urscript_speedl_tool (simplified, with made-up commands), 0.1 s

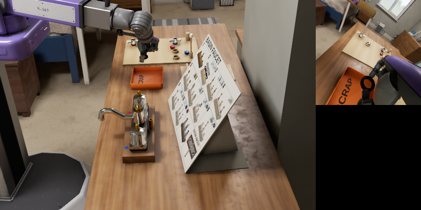R -82 720 1512, -5 100 2, 19 -1 98, 12, tips 17 25 104, 17 70 105, 7 32 73, -8 29 66, -17 31 59. Camera 824, -2 53 85, 100 4 0

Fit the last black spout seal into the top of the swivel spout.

speedl(in_tool([-0.059, -0.215, -0.037, -0.10, -0.02, 0.67]), a=5)
rq_move(255)
set_thumb([0.000, 0.000, 0.000])
set_index([0.000, 0.000, 0.000])
set_middle([0.000, 0.000, 0.000])
set_ring([0.000, 0.000, 0.000])
set_little([0.000, 0.000, 0.000])
